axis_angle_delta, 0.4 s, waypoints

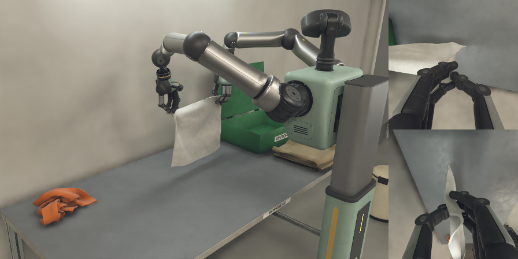R 608 -57 304, 0 15 -99, -100 1 0, 0, tips 0 -5 143, 23 1 144, 0 13 148, -23 2 144. L 608 279 329, 1 -21 -98, -1 98 -21, 0, tips 0 3 142, 23 -1 143, 0 -14 148, -23 0 143. Base. Camera -591 1358 814, 66 -68 -34, -71 -70 2

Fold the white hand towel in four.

right position: 0.0 0.0 0.0; thumb: 0.0 1.0 -0.5; index: 0.0 0.0 0.0; middle: 0.0 -1.2 -0.4; ring: 0.0 0.0 0.0
left position: 0.0 0.0 0.0; gripper: 0.0; thumb: 0.0 -0.8 -0.4; index: 0.0 0.0 0.0; middle: 0.0 1.4 -0.5; ring: 0.0 0.0 0.0
base: 0.0 0.0 0.0
